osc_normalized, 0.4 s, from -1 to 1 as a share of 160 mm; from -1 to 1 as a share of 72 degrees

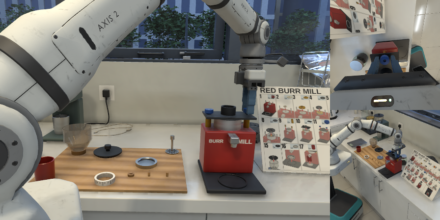R 677 258 1010, 1 0 -100, -40 -92 0, 33. Base. Camera 154 -308 1158, 39 90 -21, 92 -39 2

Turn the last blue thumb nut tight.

[0.002, 0.002, 0.004, 0.002, 0.000, 0.619, 0.40, 0.000, 0.000, 0.000]
